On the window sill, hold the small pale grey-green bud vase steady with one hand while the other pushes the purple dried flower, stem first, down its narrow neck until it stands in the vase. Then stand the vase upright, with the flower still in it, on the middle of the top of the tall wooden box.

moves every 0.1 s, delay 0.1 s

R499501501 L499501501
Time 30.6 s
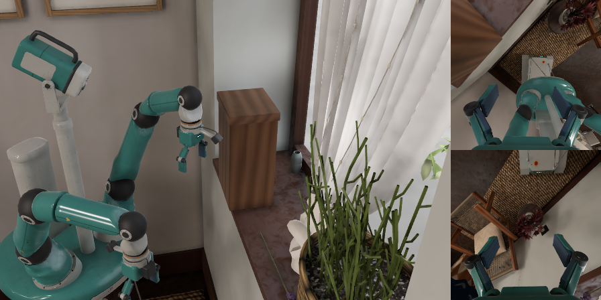C530 R448735463500600500553500585096e379683487 L476695561500600500447500415096e433674606

R499498501 L499499501
R499492501e502493500 L498493501e502493496
R499485501e502484500 L498486501e502484497
R498478501e502479500 L498479501e502480495
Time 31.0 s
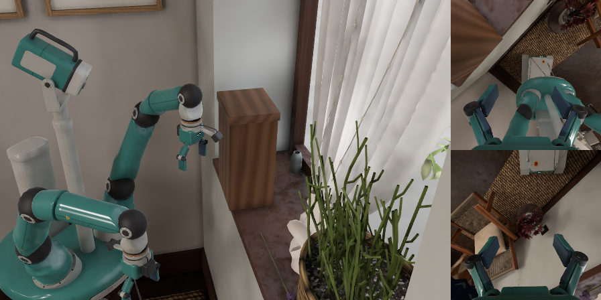C530 R448732463500600500553500585096e380680487 L476691561500600500447500415096e433671606

R498475501e503480500 L498475501e503481493
R499474501e503479500 L499475501e503480494
R499478500e503479500 L499478501e502479495
R499479500e503479500 L499479501e502479496
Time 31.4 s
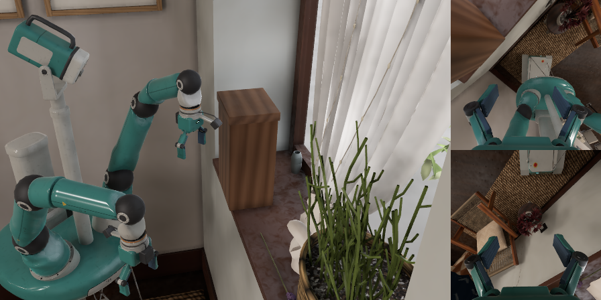C530 R448720463500600500553500585096e380670488 L476680561500600500447500415096e433661605

R499479501e502479500 L499479501e502479496
R499479501e502479500 L498480501e502479495
R498483501e502480500 L498484501e502479497
R498490501e501485499 L498490501e501484499
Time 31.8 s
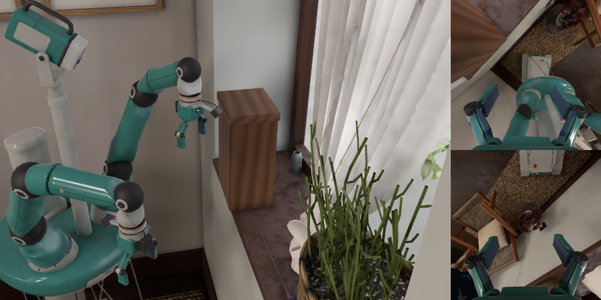C530 R448712463500600500553500585096e380660487 L476671561500600500447500415096e433652605

hold
hold
hold
hold
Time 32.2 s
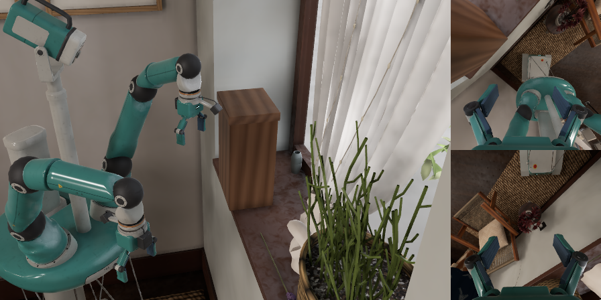C530 R448711462500600500553500585096e379658487 L476670561500600500447500415096e433650606

L498501501
L502505498500501499489
L511513491500504498500
L520522484500508498478
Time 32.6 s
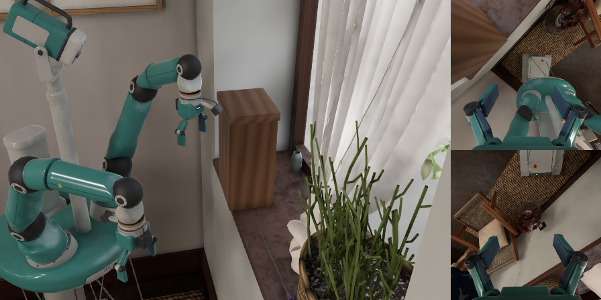C530 R447710463500600500553500585096e379658487 L478673559501600500445501417095e434650604

L527528479501510498500
L531532477502511497477
L533536475502513497500
L533539474503514497487
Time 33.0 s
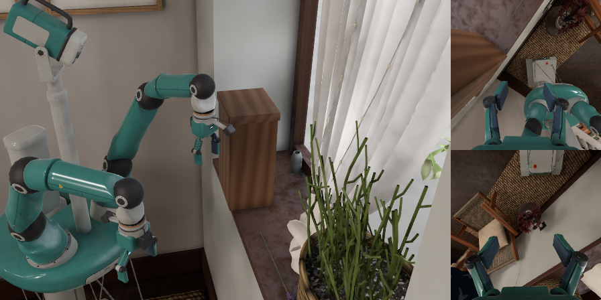C530 R448711462500600500553500585096e379658487 L492686549504600502432504427064e441655596

L535541474503515497500
L536542472503516496484
L537543472503516496500
R500502500 L537544472503517495490
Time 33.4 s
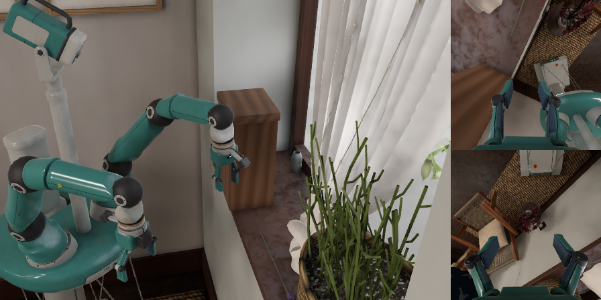C530 R447711463500600500553500585096e379658487 L508703537509599506417511445042e452666581

L537544473503517494500
L534543476502516493500
L530542479501515493500
L526540484501512494500
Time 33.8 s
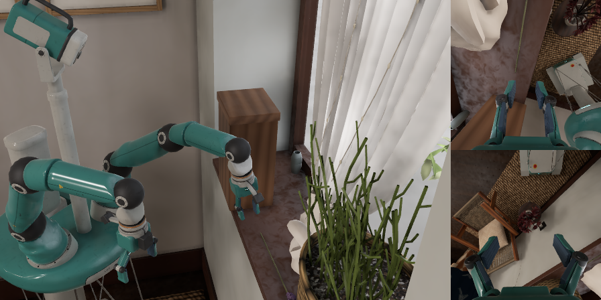C530 R448711462500600500553500585096e379658488 L524722526518598507408519467038e460681570

L521537489501509495500
L515534493500506496500
L509530498
L504522502
